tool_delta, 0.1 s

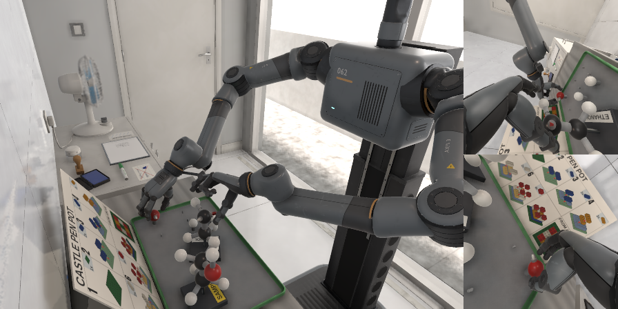R -234 621 773, -25 97 4, -61 -12 -78, 49, tips 17 14 123, 27 80 124, 6 80 125, -13 40 67. L -60 519 681, -66 74 -15, 52 31 -79, 96, tips 17 12 122, 29 -106 123, 6 -106 125, -13 -40 66. Base. Camera 1481, 1 47 88, 100 -2 0

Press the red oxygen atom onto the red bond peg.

R500500515500500500480t500512500i499488500m500488500r500500499 L501499511500500500500t500499500i500500500m500500500r500500500 B500500500
